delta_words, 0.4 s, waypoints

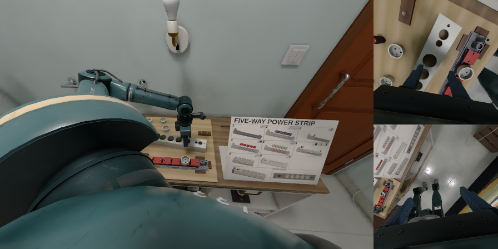R 381 164 4, 0 100 0, 68 0 -73, 110. L -8 502 403, 0 100 0, 7 0 -100, 59. Base. Head 47 45. Camera 601, 0 70 71, 100 0 0

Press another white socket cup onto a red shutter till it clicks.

R right 0 L left 1 down 33 away 122 ccw 10 B500500500
